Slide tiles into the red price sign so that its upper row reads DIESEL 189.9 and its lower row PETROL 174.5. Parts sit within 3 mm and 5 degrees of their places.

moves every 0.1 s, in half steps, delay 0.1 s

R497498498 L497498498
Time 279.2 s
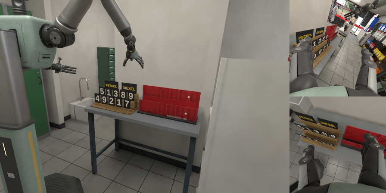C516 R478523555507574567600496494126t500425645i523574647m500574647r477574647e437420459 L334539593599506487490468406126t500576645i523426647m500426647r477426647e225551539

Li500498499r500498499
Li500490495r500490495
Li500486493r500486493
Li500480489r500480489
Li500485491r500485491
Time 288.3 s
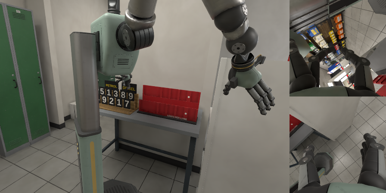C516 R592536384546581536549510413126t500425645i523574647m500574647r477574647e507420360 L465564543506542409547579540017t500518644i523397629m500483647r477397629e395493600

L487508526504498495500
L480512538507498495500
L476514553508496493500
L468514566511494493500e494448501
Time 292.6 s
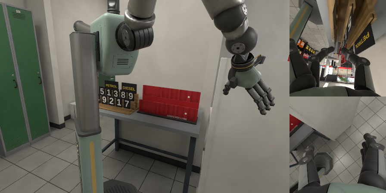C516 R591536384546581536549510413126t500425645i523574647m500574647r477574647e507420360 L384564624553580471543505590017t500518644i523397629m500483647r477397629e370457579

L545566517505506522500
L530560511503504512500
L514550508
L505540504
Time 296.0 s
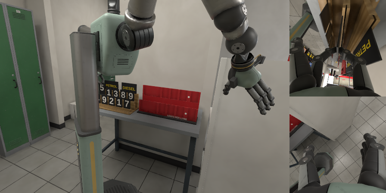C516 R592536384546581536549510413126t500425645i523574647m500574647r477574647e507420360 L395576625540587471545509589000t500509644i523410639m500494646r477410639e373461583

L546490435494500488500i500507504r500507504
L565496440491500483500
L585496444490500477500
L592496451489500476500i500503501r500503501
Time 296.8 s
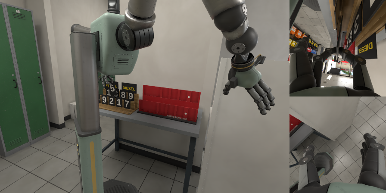C516 R592536384546581536549510413126t500425645i523574647m500574647r477574647e507420360 L427572601560571462547507588000t500509644i523421644m500494646r477421644e364463574

L601494460497500495500
L601492462498500496500
L600494464499500494500
L598494463
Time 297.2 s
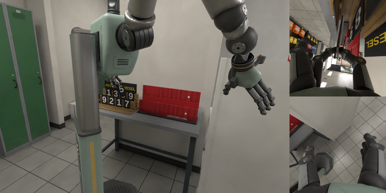C516 R592536384546581536549510413126t500425645i523574647m500574647r477574647e506420360 L449571592563567461547507588000t500509644i523422645m500494646r477422645e365468576

L598494463498500496500
L598494463498500496500
L601494462499500494500e536536538
L598494463499500494500
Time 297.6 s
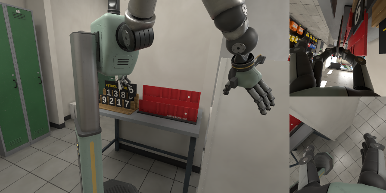C516 R592536384546581536549510413126t500425645i523574647m500574647r477574647e506420360 L471570584565564460548507588000t500509644i523422645m500494646r477422645e371474583

L598494463498500496500
L598494460498500496500
L595494460499500494500
L596494459499500494500
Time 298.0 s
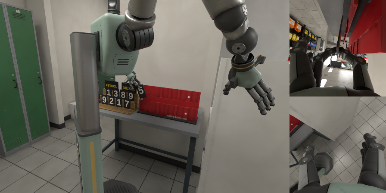C516 R592536384546581536549510413126t500425645i523574647m500574647r477574647e506420360 L494568575567561459548506587000t500509644i523422645m500494646r477422645e382481593

L597494457498500496500
L597494457498498496500
L595494457499498494500
L595494457499500494500e592520529
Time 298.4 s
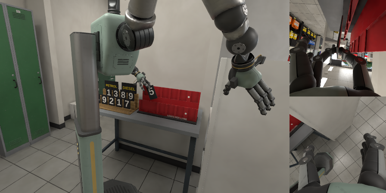C516 R592536384546581536549510413126t500425645i523574647m500574647r477574647e506420360 L516567566569559458548506587000t500509644i523422645m500494646r477422645e399488602

L596494459498500496500e598520524
L596494459498500496500e599522517
L595496457
L597492457503500502500
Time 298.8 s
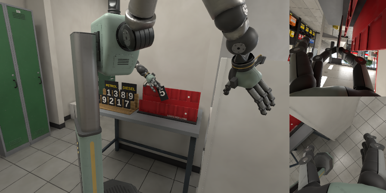C516 R592536384546581536549510413126t500425645i523574647m500574647r477574647e506420360 L537566557571556457549506587000t500509644i523422645m500494646r477422645e420493607

L597492457505500507500
L596492459507498513500
L595492457509498517500
L596490459508500516500e629482469
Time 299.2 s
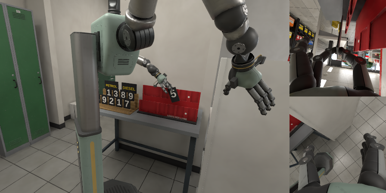C516 R592536384546581536549510413126t500425645i523574647m500574647r477574647e506420360 L560565547568561458548507587000t500509644i523422645m500494646r477422645e445496606

L595494460508500516500
L594496465506500512500
L586500471
L570504486502498501500
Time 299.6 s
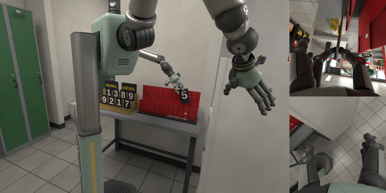C516 R592536383546581536549510413126t500425645i523574647m500574647r477574647e506420360 L581565538560570461548508588000t500509644i523422645m500494646r477422645e472493598

L552510498
L532512508
L517512511
L507506508
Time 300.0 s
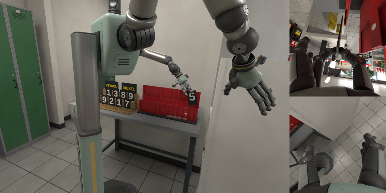C516 R592536383546581536549510413126t500425645i523574647m500574647r477574647e506420360 L594567537559571462547507588000t500509644i523422645m500494646r477422645e483494591

L499502504
hold
hold
hold
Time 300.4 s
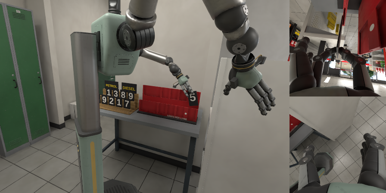C516 R592536383546581536549510413126t500425645i523574647m500574647r477574647e506420360 L596568538560571462547507588000t500509644i523422645m500494646r477422645e484495590

hold
L496498502
L495498503
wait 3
L497508498497500498500
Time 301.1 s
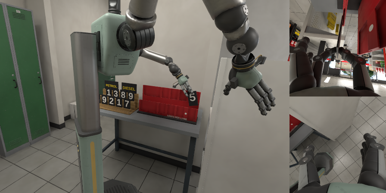C516 R592536383546581536549510413126t500425645i523574647m500574647r477574647e506420360 L595568538560571462547507588000t500509644i523422645m500494646r477422645e484495590

L497518495495500496500
L498520499
L501516506498500499500
L501516511
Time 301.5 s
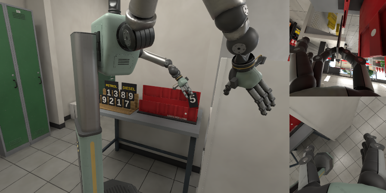C516 R592536384546581536549510413126t500425645i523574647m500574647r477574647e506420360 L596572537561569461547508588000t500509644i523422645m500494646r477422645e483498590

L500512516500500500500
L494506513504500508500
L492502507508500516500e528474484
L505498497510500523500e554462464
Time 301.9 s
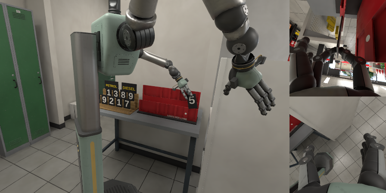C516 R592536384546581536549510413126t500425645i523574647m500574647r477574647e506420360 L595575540558572462547509588000t500509644i523422645m500494646r477422645e484498589

L520500490512500530500
L524510489512500527500
L519524489508500519500
L510546490
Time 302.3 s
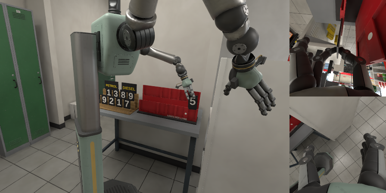C516 R592537383546581536549511413126t500425645i523574647m500574647r477574647e506420360 L600577538542585468545511589000t500509644i523422645m500494646r477422645e497491578

L505564494502500501500
L500570497
L496566499
L497548500
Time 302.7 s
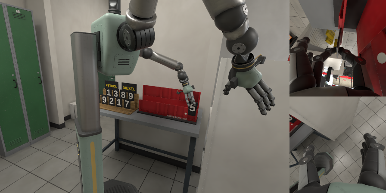C516 R592536384546581536549510413126t500425645i523574647m500574647r477574647e506419360 L601592537540586469545511589000t500509644i523422645m500494646r477422645e502498570

L498528499
L498512499
hold
hold
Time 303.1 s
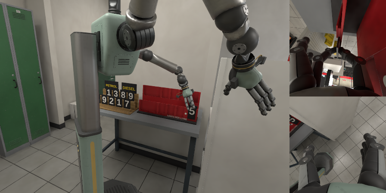C516 R592536383546581536549510413126t500425645i523574647m500574647r477574647e506420360 L601597537540586469545511589000t500509644i523422645m500494646r477422645e503503567

hold
Lt500484492m500526485
Lt500494498m500510496
Lt500501500m500500501
Lm500499500
Lt500501499
Lm500500499
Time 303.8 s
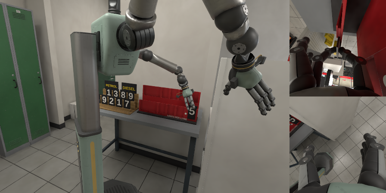C516 R592536383546581536549510413126t500425645i523574647m500574647r477574647e506420360 L601597537541586469545511589001t500511645i523422645m500492647r477422645e503503567

Lt500503500m500498499
Lt500508500i500492496m500492499r500492496
Lt500510501i500486492m500491500r500486492
Lt500506501i500486492r500486492
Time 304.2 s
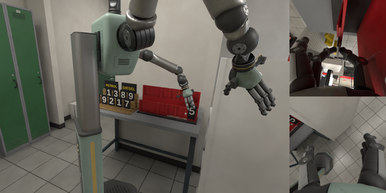C516 R592536383546581536549510413126t500425645i523574647m500574647r477574647e506420360 L602597537541586469545511589010t500515644i523418643m500488646r477418643e503503567

Lt500502501i500487491m500497501r500487491
Li500490492r500490492
L496496502t500499500i500491493r500491493
L494484501i500495496r500495496
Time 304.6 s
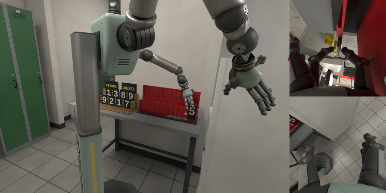C516 R592536383546581536549510413126t500425645i523574647m500574647r477574647e506420360 L602597537541586469545511589018t500519645i523403633m500483647r477403633e503503567

L490472503i500497498r500496497
L479462507i500498499
L463458511
L440466519498500499500
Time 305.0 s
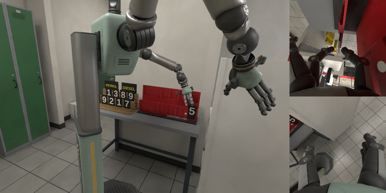C516 R592536383546581536549511413126t500425645i523574647m500574647r477574647e506420360 L599591537541586469545511589018t500519645i523397629m500483647r477398629e501500571

L416478526497500495500
L402490530494502485500
L394498531490502477500e379512588
L390500530487500472500
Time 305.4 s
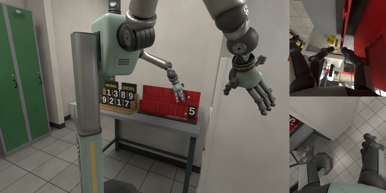C516 R592536384546581536549511414126t500425645i523574647m500574647r477574647e506420360 L581587543547582467546510588018t500519645i523397629m500483647r477397629e485498589

L392498527485500470500
L391498529487502472500
L391496529490502474500
L394496528492500484500
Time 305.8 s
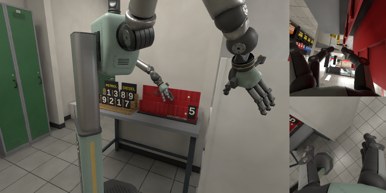C516 R592536384546581536549510414126t500425645i523574647m500574647r477574647e506420360 L557587550563566460548508588018t500519645i523397629m500483647r477397629e453502603

L394498528496500492500
L395496529
L395496529e409470502
L392496530
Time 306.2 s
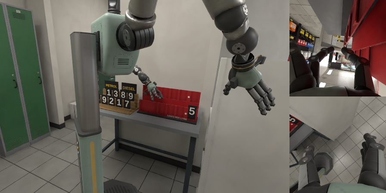C516 R592536384546581536549510413126t500425645i523574647m500574647r477574647e506420360 L534586557567562459548507588018t500519645i523397629m500483647r477397629e428500607

L394498528
L395498529
L396498532
L396500532
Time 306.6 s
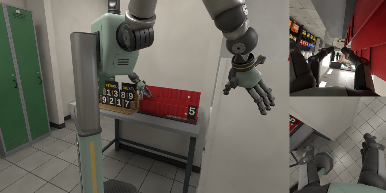C516 R592536384546581536549510413126t500425645i523574647m500574647r477574647e506420360 L511585564567562459548506588018t500519645i523397629m500483647r477397629e407493604

L396500532
L397500533
L394500534
L396502535
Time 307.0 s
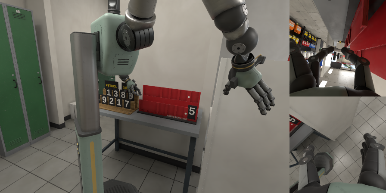C516 R592536384546581536549510413126t500425645i523574647m500574647r477574647e506420360 L488586571567562459548506588018t500519645i523397629m500483647r477397629e389485597

L397504536
L397504536e452474464
L396504538
L399504538
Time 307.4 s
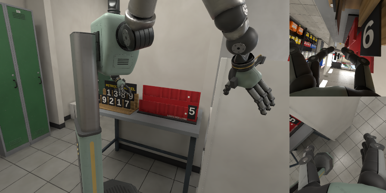C516 R592536384546581536549510413126t500425645i523574647m500574647r477574647e507420360 L466587579567562459548506588018t500519645i523397629m500483647r477397629e377478589

L398506539
L398506539
L399506540502500501500
L399506540502500504500
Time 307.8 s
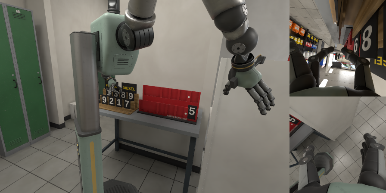C516 R592536384546581536549510413126t500425645i523574647m500574647r477574647e507420360 L443588588567562459548506587018t500519645i523397629m500483647r477397629e372473584

L401506539502500507500
L401504539506500515500e493482489
L402504537511500524500
L402502537515500530500
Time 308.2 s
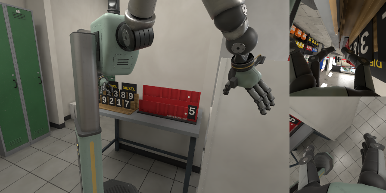C516 R592536384546581536549510413126t500425645i523574647m500574647r477574647e507420360 L421590598561569462547507588018t500519645i523397629m500483647r477397629e370470582

L403502538514500531500
L404504541512500530500
L411506539510500523500
L422514535506500515500
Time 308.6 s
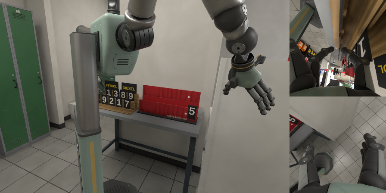C516 R592536384546581536549510413126t500425645i523574647m500574647r477574647e506420360 L400591606544584469546508589018t500519645i523397629m500483647r477397629e371463582

L435526528
L458532518
L477532510
L489528504
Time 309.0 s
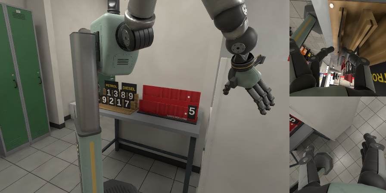C516 R591536384546581536549510413126t500425645i523574647m500574647r477574647e506420360 L387597612541587471545509589018t500519645i523397629m500483647r477397629e373468585

L496522499
L500512497
hold
hold
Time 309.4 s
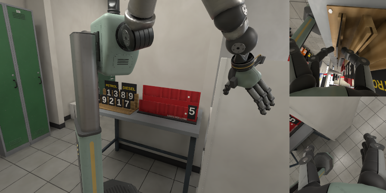C516 R592536384546581536549510413126t500425645i523574647m500574647r477574647e506420360 L386601612540587471545509589018t500519645i523397629m500483647r477397629e375472587

hold
hold
L501498498
L502500497
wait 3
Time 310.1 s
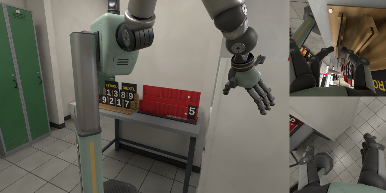C516 R592536384546581536549510413126t500425645i523574647m500574647r477574647e506420360 L387601612540587471545509589018t500519645i523397629m500483647r477397629e375472587

Lt500496500m500504500
L501500498t500495500m500506500
Lt500495500
Lt500495500m500506500
L500498500t500495500m500506500
Lt500495500m500506500
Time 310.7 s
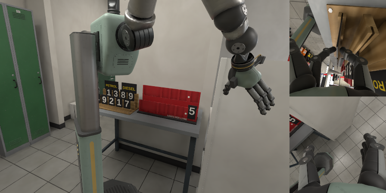C516 R592536384546581536549510413126t500425645i523574647m500574647r477574647e506420360 L387601612540587471545509589007t500514645i523397629m500489647r477397629e375472587

Lt500495500m500505500
Lt500496498m500507497
Lt500488494i500503502m500520489r500504504
L500496497t500480488i500506505m500532479r500506505
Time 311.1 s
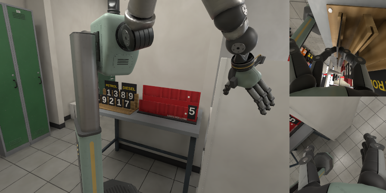C516 R592536384546581536549510413126t500425645i523574647m500574647r477574647e506420360 L387601612540587471545509589000t500510645i523398629m500493647r477397629e375472587

L501482498t500478487i500506505m500534477r500506505
L502468501t500478487i500506505r500506505
L506452502i500506505r500506505e488468483
L516442505i500507505r500507505
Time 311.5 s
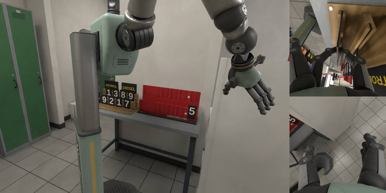C516 R592536384546581536549510413126t500425645i523574647m500574647r477574647e506420360 L387597612540587471545509589000t500509644i523405635m500494646r477404635e374469586

L529444515500500497500t500479488i500507505r500507505
L544454519498500496500
L563468514496500492500i500504502m500534477r500504503
L576480504494500488500i500501501
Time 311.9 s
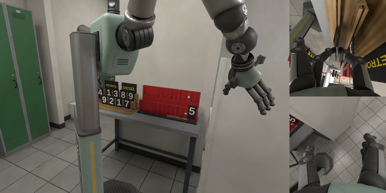C516 R592536384546581536549510413126t500425645i523574647m500574647r477574647e507420360 L395586616542586471545508589000t500509644i523412640m500494646r477411640e373462583

L590484487492500481500i500501500r500501500
L596486472490500477500i500502501r500499499
L599486461490500474500
L595486457490500477500i500504502
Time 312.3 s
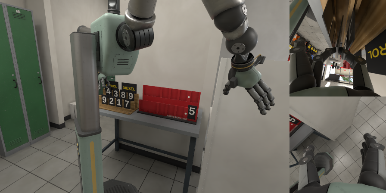C516 R592536384546581536549510413126t500425645i523574647m500574647r477574647e507420360 L415582612554577465547508588000t500509644i523414642m500494646r477415643e373463583

L594488455494500482500e488516493
L594488452494500488500e486514492
L595486450496500492500i500503501
L595488450497500495500
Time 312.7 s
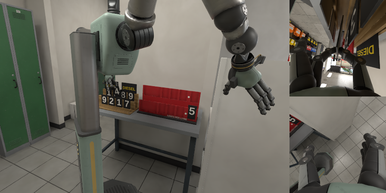C516 R592536384546581536549510413126t500425645i523574647m500574647r477574647e507420360 L437579602562568461547507588000t500509644i523418643m500494646r477416643e371467582

L595488450498500496500i500503501
L595486450499500494500i500503501
L595486450498500493500
L592488451497500495500
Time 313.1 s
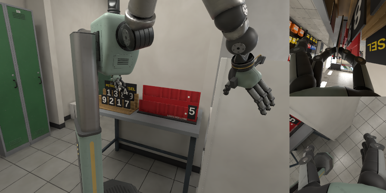C516 R592536384546581536549510413126t500425645i523574647m500574647r477574647e507420360 L458576591565565460548506588000t500509644i523421645m500494646r477416643e371469583

L594488452498500496500
L597488452499500494500
L597488454498500493500
L595488457
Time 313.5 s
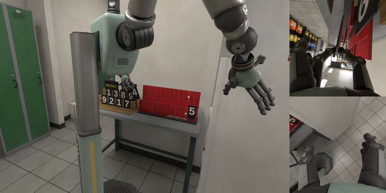C516 R592536384546581536549510413126t500425645i523574647m500574647r477574647e507420360 L479574580567562459548506587000t500509644i523422645m500494646r477416643e377475589

L596490456498500496500
L597490457498498493500
L596490456498498493500
L596490456498500496500
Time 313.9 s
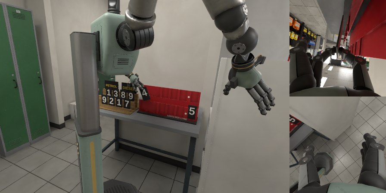C516 R592536384546581536549510413126t500425645i523574647m500574647r477574647e507420360 L501572571570558458548506588000t500509644i523422645m500494646r477416643e388482597

L595490457498500496500
L596490456
L596490456502500501500e589530527
L597488457503500505500
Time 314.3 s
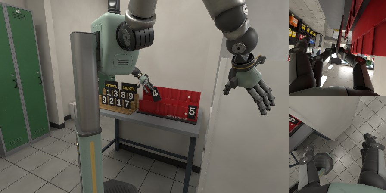C516 R592536384546581536549510413126t500425645i523574647m500574647r477574647e507420360 L523570561571556457548507587000t500509644i523422645m500494646r477416643e404491603

L597488457507500511500
L596488456508500516500
L597486457508498516500
L599488458508498516500
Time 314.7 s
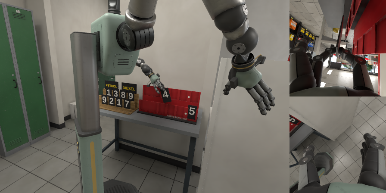C516 R592536384546581536549510413126t500425645i523574647m500574647r477574647e506420360 L545568551565564459548507588000t500509644i523422645m500494646r477416643e428496607

L595492463506500512500e624498485
L589498471e606498479
L571504485
L552508495
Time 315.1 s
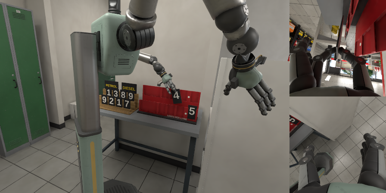C516 R592536383546581536549510413126t500425645i523574647m500574647r477574647e506420360 L566567544560570461547508588000t500509644i523422645m500494646r477416643e454497604

L533512506
L519512512
L507508511
hold
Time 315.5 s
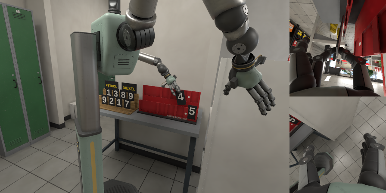C516 R592536384546581536549510413126t500425645i523574647m500574647r477574647e506420360 L573570545560570462547508588000t500509644i523422645m500494646r477416643e462499601

hold
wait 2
L496498502
L495496503
hold
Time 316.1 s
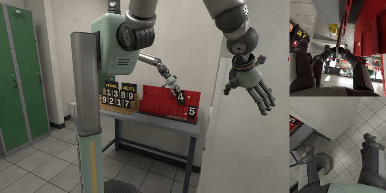C516 R592536383546581536549510413126t500425645i523574647m500574647r477574647e506420360 L573570545561570462547508588000t500509644i523422645m500494646r477416643e462499601

hold
hold
L499510507497502500500
L503522515494502501500
L504522518
